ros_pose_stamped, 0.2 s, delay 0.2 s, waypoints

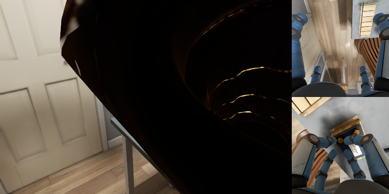R 528 215 93, 0 0 -100, 26 -97 0, 35, tips 0 -27 179, 27 -1 179, 0 27 179, -27 0 179. L 589 582 392, -1 0 -100, 64 -77 0, 195, tips 0 110 179, 110 0 179, 0 -110 179, -110 0 179. Base. Camera 122 -224 496, 53 72 -45, 80 -60 0
right_pose: {position: {x: 0.5279, y: 0.2152, z: 0.0926}, orientation: {x: 0.991, y: 0.132, z: 0.001, w: 0.002}}
right_gripper: {position: 0.0348}
right_thumb: {thumb_x: 0.0000, thumb_y: -0.0274, thumb_z: 0.1794}
right_index: {index_x: 0.0273, index_y: -0.0005, index_z: 0.1786}
right_middle: {middle_x: 0.0001, middle_y: 0.0271, middle_z: 0.1786}
right_ring: {ring_x: -0.0268, ring_y: 0.0003, ring_z: 0.1787}
left_pose: {position: {x: 0.5890, y: 0.5824, z: 0.3919}, orientation: {x: -0.940, y: -0.342, z: 0.003, w: 0.000}}
left_gripper: {position: 0.1954}
left_thumb: {thumb_x: 0.0000, thumb_y: 0.1097, thumb_z: 0.1788}
left_index: {index_x: 0.1098, index_y: 0.0000, index_z: 0.1788}
left_middle: {middle_x: 0.0000, middle_y: -0.1098, middle_z: 0.1788}
left_ring: {ring_x: -0.1098, ring_y: 0.0000, ring_z: 0.1788}
base: {forward: 0.0000, left: 0.0000, turn_left: 0.000}

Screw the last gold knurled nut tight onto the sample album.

right_pose: {position: {x: 0.5258, y: 0.2138, z: 0.1354}, orientation: {x: 0.983, y: 0.183, z: 0.030, w: 0.013}}
right_gripper: {position: 0.0430}
right_thumb: {thumb_x: 0.0000, thumb_y: -0.0325, thumb_z: 0.1783}
right_index: {index_x: 0.0323, index_y: 0.0001, index_z: 0.1785}
right_middle: {middle_x: 0.0001, middle_y: 0.0325, middle_z: 0.1786}
right_ring: {ring_x: -0.0323, ring_y: 0.0000, ring_z: 0.1786}
left_pose: {position: {x: 0.5891, y: 0.5828, z: 0.3917}, orientation: {x: -0.940, y: -0.341, z: 0.002, w: 0.003}}
base: {forward: 0.0000, left: -0.0003, turn_left: 0.000}
